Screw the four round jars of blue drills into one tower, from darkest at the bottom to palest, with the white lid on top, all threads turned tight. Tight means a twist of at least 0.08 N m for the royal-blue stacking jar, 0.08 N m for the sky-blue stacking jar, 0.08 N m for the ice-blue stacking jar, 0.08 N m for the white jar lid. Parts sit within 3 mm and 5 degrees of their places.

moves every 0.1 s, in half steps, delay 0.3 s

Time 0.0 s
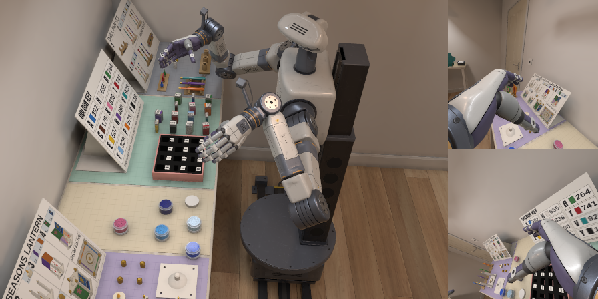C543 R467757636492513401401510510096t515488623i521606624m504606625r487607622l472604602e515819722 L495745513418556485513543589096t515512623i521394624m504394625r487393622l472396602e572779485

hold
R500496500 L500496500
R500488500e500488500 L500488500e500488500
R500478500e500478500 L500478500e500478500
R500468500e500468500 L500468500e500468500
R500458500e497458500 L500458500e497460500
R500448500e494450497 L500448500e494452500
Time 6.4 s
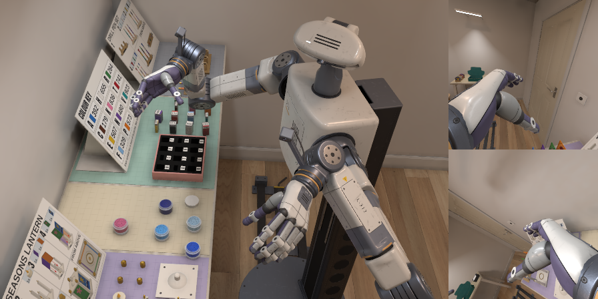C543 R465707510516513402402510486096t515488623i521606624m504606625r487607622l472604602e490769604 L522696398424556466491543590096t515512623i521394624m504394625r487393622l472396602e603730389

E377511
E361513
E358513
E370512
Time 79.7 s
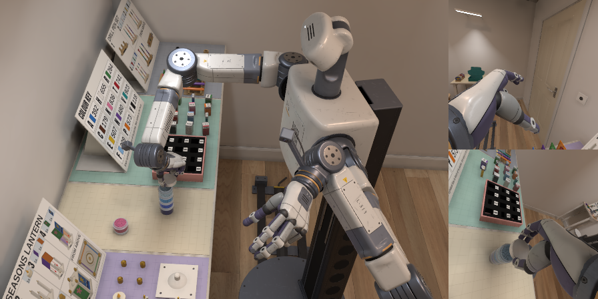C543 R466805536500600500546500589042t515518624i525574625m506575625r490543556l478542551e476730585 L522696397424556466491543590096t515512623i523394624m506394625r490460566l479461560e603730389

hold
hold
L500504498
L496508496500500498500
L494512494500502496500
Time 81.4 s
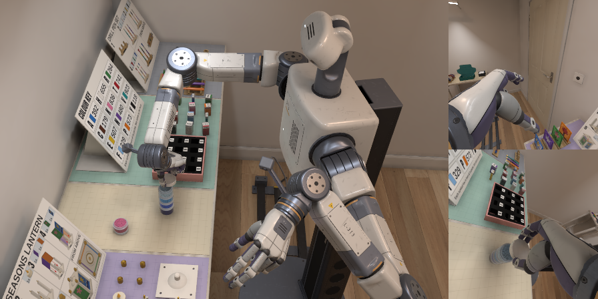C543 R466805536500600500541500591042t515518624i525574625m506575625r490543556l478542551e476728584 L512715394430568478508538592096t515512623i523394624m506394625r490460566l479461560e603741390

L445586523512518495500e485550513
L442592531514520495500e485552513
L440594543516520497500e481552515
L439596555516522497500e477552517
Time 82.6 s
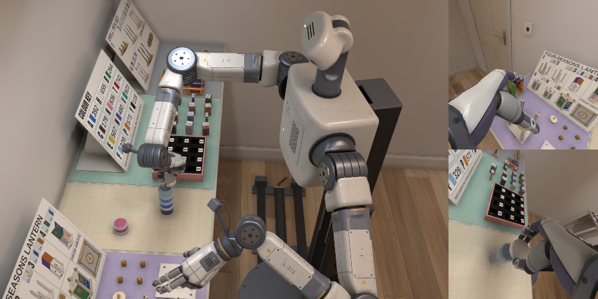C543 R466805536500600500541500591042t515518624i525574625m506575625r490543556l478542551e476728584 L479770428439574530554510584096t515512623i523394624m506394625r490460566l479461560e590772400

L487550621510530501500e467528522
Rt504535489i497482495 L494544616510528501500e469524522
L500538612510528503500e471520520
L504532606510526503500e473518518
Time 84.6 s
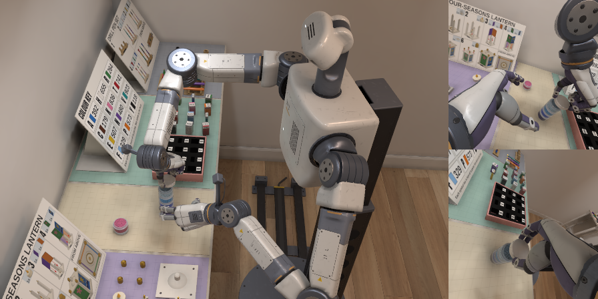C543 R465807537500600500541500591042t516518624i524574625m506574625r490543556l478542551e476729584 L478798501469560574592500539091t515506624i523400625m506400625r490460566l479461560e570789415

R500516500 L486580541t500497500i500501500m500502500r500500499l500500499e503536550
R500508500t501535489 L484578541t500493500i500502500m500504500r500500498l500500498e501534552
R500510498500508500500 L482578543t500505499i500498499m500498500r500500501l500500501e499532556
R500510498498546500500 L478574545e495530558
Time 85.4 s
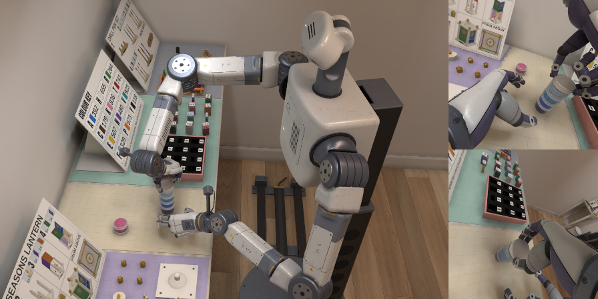C543 R464812537500600500560500580042t515518624i524574625m506574625r490543556l478542551e476733583 L470830519469560574592500539080t515500624i524405625m506405625r490460566l479461560e570803436

R498510498498614500500 L480520545e485510547
R498512498500614500500 L484510531e486506533
R498512498500614500500 L487504523e489504523
R498512498498616500500 L493502510
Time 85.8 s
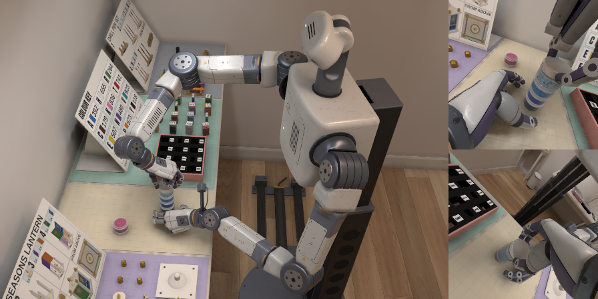C543 R463813536499600500599500510042t515518624i524574625m506574625r490543556l478542551e477738592 L465839531469560574592500539081t515501624i524405625m506405625r490460566l479461560e566807450

R496512500498616500500e538494600
R498512502498614500500e537482588
R498512502500610500500e536476576
R498512500498598500500e527472553
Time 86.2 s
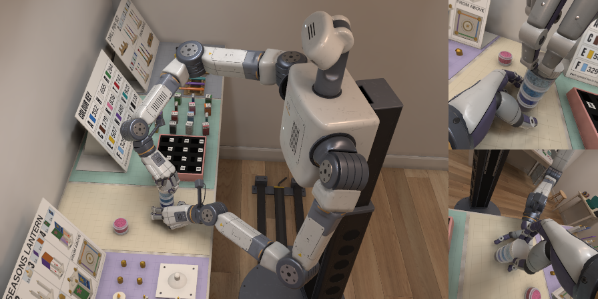C543 R463813536499600501575501434042t515518624i524574625m506574625r490543556l478542551e482739611 L464840535469560574592500539081t515501624i524405625m506405625r490460566l479461560e564808455

R498512500498582500500e514452529
R498512500498568500500e502446508 L496502500
R498512500498556498500e500464500
R500512500500550498500e505496510
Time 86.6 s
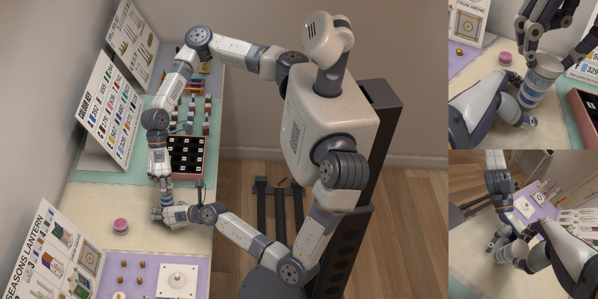C543 R463813536499600501510501401042t515517624i524574625m506574625r490543556l478542551e489733626 L464840535469560574592500539081t515501624i524405625m506405625r490460566l479461560e564808455

R502512502500550498500 L498502500500500500500
R500512502498552500500
R500512500500560500500
R498512500500574500500
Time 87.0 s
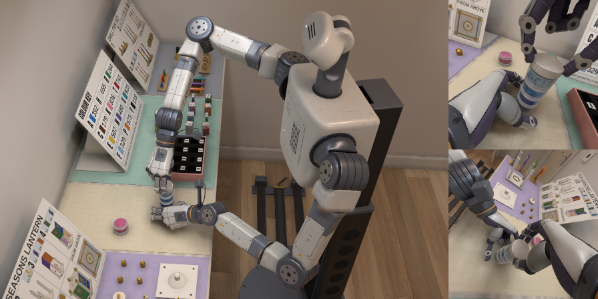C543 R463813536500600501470501404042t515517624i524574625m506574625r490543556l478542551e490726628 L464840535469560574592500539081t515501624i524405625m506405625r490460566l479461560e564808455

R496512500500588500500e502564492
R496510502500602500500e486556465
R496510500500612502500e473556439
R496510500500614502500e470560424
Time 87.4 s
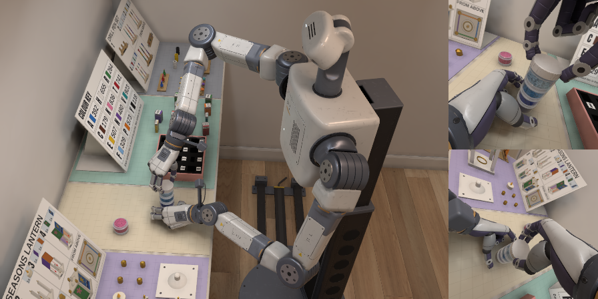C543 R463813536500600501430501429042t514517624i524573625m506574625r490543556l478542551e492735631 L464840535469560574592500539081t515501624i524405625m506405625r490460566l479461560e564808456

R498510502500616500500e469556410
R498510502500616500500t505535489i497483496e475556403
R500510502502596502500e483546419
R500510500502550500500
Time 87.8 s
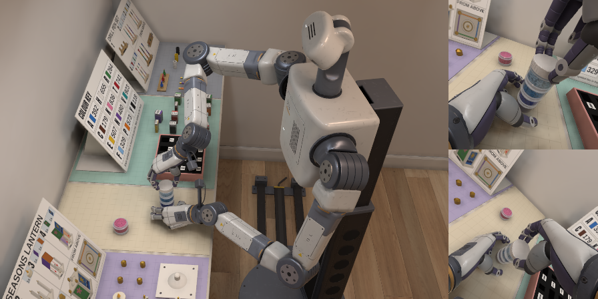C543 R463813537500600500400500499042t514517624i524573625m506574625r490543556l478542551e488746621 L464840535469560574592500539081t515501624i524405625m506405625r490460566l479461560e564808456

hold
hold
hold
hold
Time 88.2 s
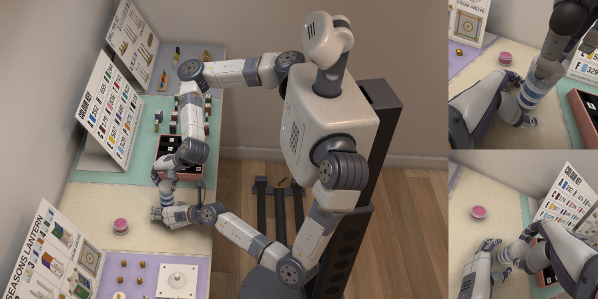C543 R463813537500600500414500550042t514517624i523574625m506574625r490543556l478542551e484754606 L464840535469560574592500539081t515501624i524405625m506405625r490460566l479461560e564808456

hold
L496504498
hold
hold
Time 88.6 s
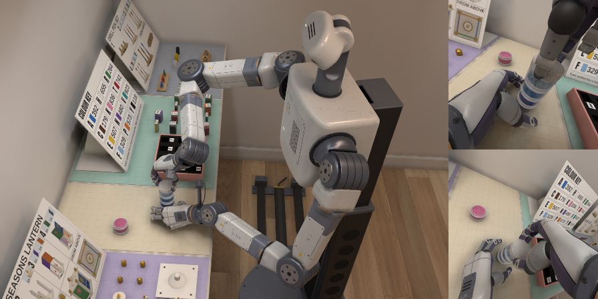C543 R463813537500600500414500550042t514517624i523574625m506574625r490543556l478542551e484754606 L464840535469560574592500539081t515501624i524405625m506405625r490460566l479461560e564808456

hold
R498506500t502520496i499491498m500491498 L498500500t500489500i500512500m500511500
R498502498t500502500i500499500m500499500 L500500502t500487500i500513500m500512500
Rt500498500i500502500m500502500 Lt500488500i500512500m500512500
Rt500497500i500504500m500504500 Lt500489500i500512500m501512500
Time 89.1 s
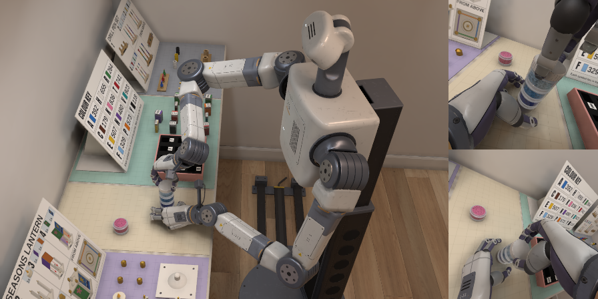C543 R463813537500600500414500550042t514517624i523574625m506574625r490543556l478542551e484754606 L463841535469560574592500539081t515501624i524405625m506405625r490460566l479461560e564808456

Rt500492499i500509500m500509500r500499502l500499501 Lt500489500i500512500m501512500
R500500500500494500500t501491500i500510500m501511500r500498504l500499504 Lt500499500i500512500m500512500
R500498500500458500500t501495500i500506500m501506500r500497505l500499503 Lt501496499i499501499m500501499
R500498500500418500500t501499500r500499506l501499505e512460567 Lt501481496i499506498m499505497r500500498l500500498
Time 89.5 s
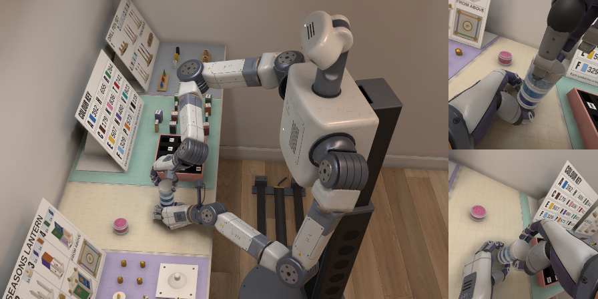C543 R463813536500600500414500550049t514514624i523577625m506578625r490543556l478541551e484754606 L463840535469560574592500539048t515486624i524423625m506422626r490460566l479461560e564808456

R500498502500398500500t500502500i501500500 Lt503466492i498510497m499509496r500500497
R502498502498394500500r500500503l500500503 Lt503467492i499514497m499513496r500500497l501500497
R502498500498392500500r500500502l500500502e533450582 Lt503466491i498518496m500517495r500500497
R500498500498396500500r500500502l500500502 Li499519496r500500497l501499498
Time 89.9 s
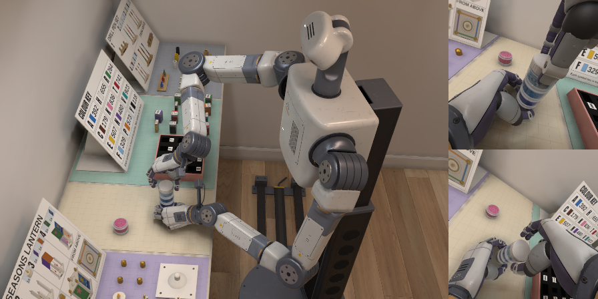C543 R463813536500600501401500514063t515507624i523585625m507585625r490541562l478540556e485750612 L463841535469560574592500539045t515484624i524425625m506425625r490460565l479460559e564808456

R500498500500398500500 Lr500500497l500500498
R500500500498406500500 Lr500500497l500500498
R500498500498418500500l501499501e496438504
R500498500498432500500 Lt503465490i498517496r500499497l500499498
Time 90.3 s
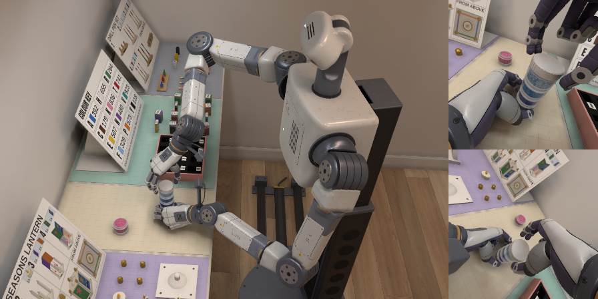C543 R463813536500600501414501449062t515509624i524585625m507585625r490541565l478540558e491740628 L463841535469560574592500539043t515484624i524425625m506425625r490460562l479460556e564808456

R498498498498442500500
R496498500500448500500e491478484
R498498500500448500500e498518496 Lr499499499l500499498
R502500502500444498500
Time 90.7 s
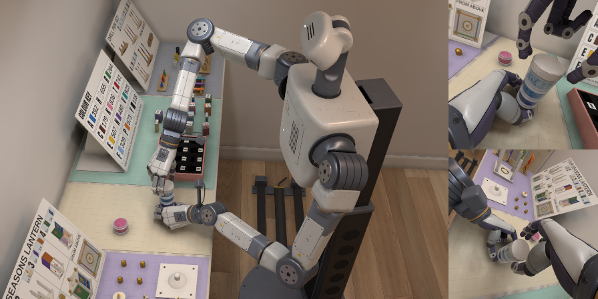C543 R463813536500600501463501407062t515509624i524585625m507585625r490541565l479539560e491729630 L463841535469560574592500539043t515484624i524426625m507425625r490460558l479460553e564809455

R502502502500432498500e500562494
R502502500500416500500 Lt504465490r500498499
R500500500498406500500
R500498498498398500500
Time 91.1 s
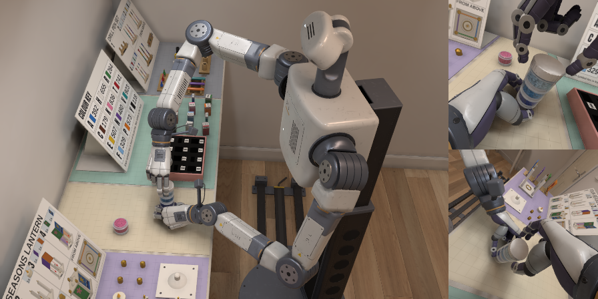C543 R463813537500600501501501400062t515509624i524585625m507585625r490541566l479539560e490729628 L463840535469560574592500539043t515484624i524426625m507425625r490459557l478458551e564808456

R502500498500394500500e464516420
R502500498502392500500
R498500500502394500500e467500406
R498500500502394500500
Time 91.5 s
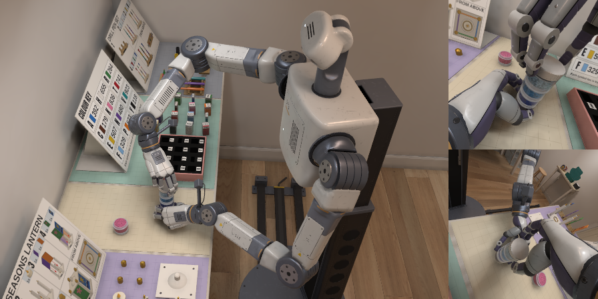C543 R463813537500600500565500424062t515509624i524585625m507585625r490541566l479539560e486740620 L463841535469560574592500539043t515484624i524426625m507425625r490457556l478458551e564808456

R498500502502396502500e477484411
R500502502502392502500e483476419
R498500502502412502500
R498500500502452500500
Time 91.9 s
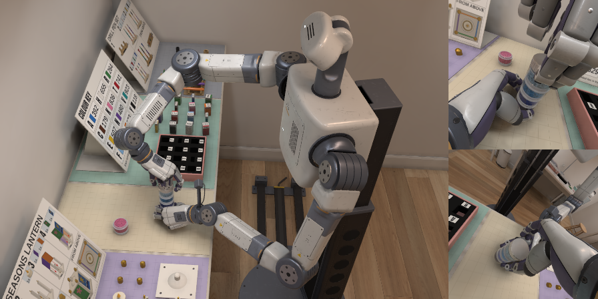C543 R463813536501600499600499491062t515509624i524585625m507585625r490541566l479539560e479741602 L463841535469560574592500539043t515484624i524426625m507425625r490457556l478458551e564809456

R498500502
hold
hold
hold
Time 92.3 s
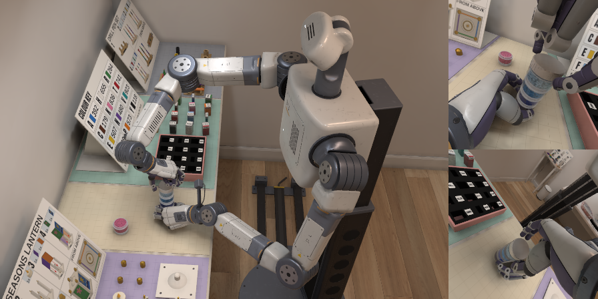C543 R463813536501600500592499540062t515509624i524585625m507585625r490541566l479539560e477738589 L463841535469560574592500539043t515484624i524426625m507425625r490457556l478458551e564809456

hold
L502498502
hold
hold
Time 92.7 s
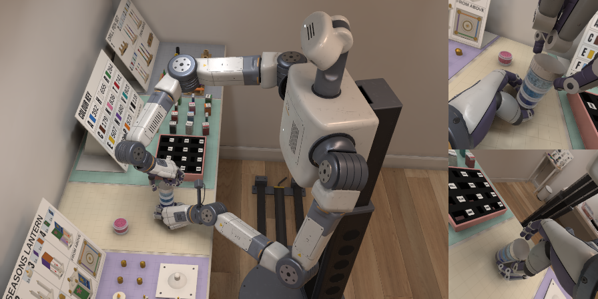C543 R463813537501600500592499540062t515509624i524585625m507585625r490541566l479539560e477738589 L463841535469560574592500539043t515484624i524426625m507425625r490457556l478458551e564809455

hold
R500502502t500512500i500489500m500489500
Rt500513500i500487500m500488500
R502502502t500512500i500488500m500488500
Rt500499500i499500500m500499500
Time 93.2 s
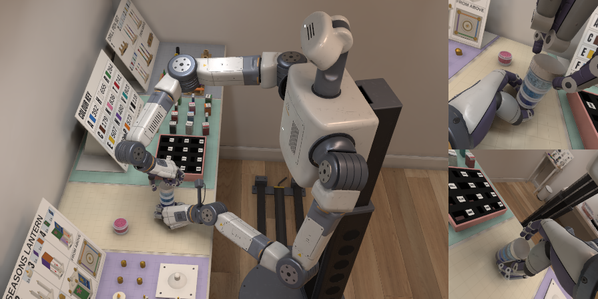C543 R463813537500600500592500540061t515509624i524584625m507585625r490541566l479539560e477738589 L464840535469560574592500539043t515484624i524426625m507425625r490457556l478458551e564809456

Rt501512498i499496499m499495498r500500499l500501499
R500502500500508502500t502526494i498490498m499489496r500500497l500500497
R500504500500544502500t503534490i498484497m499484495e503504526
R500506500500584500500t503532491r500500497l501500497
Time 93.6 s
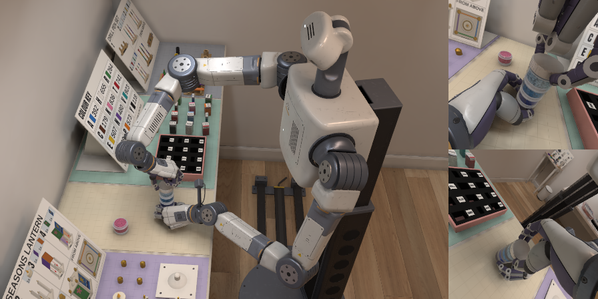C543 R463813537500600500592500540046t515516624i524576625m507577626r490541565l479539560e477738589 L464840536469560574592500539043t515484624i524426625m507425625r490457556l478458551e564809456

R500508502500604500500t503533490i499482496m500482494r500500497e514512573
R500508502498606500500l501501498e519508583
R500508500498608500500t502533490m500482495r499500497l500500498e525502591 L500498500
R500508500498610500500e533500596
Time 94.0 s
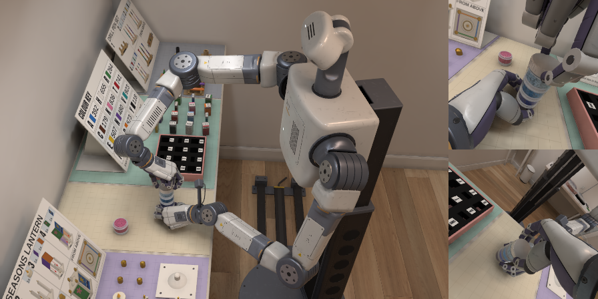C543 R463813537500600501600500501042t515519624i524575625m505577625r490541562l479539556e478739595 L464840535469560574592500539043t515483624i524426625m507425625r490457556l478458551e564808456

R500508500500610500500r500501497l500500498e537496592
R498508502498610498500e539490584 Li497519495
R498508500498604500500e534480568
R498508500498596500500r499501498l500501499e523458547
